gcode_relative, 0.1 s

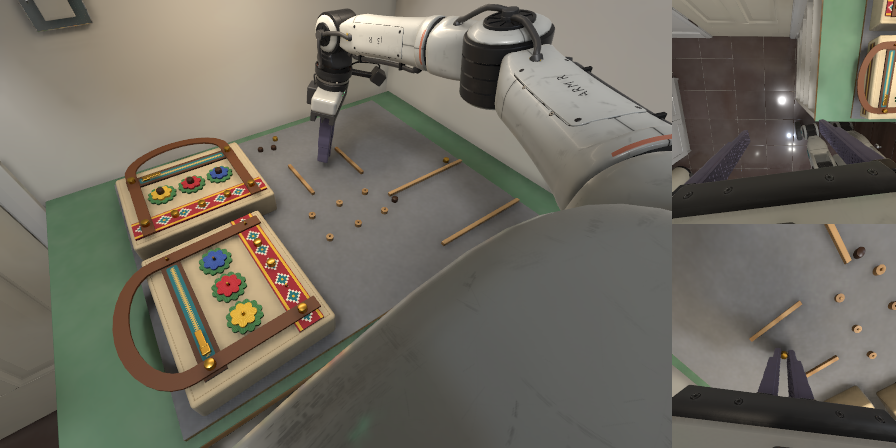R 610 -441 41, 10 7 -99, -59 81 0, 12. L 381 300 247, 0 0 -100, 0 -100 0, 128. Base. Head -41 48. Camera 129 -52 488, 50 -44 -75, -66 -75 0

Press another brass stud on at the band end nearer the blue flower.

T1 G91 G1 X-7.1 Y18.3 Z8.5 A0.0 B0.0 C0.0 S0.0
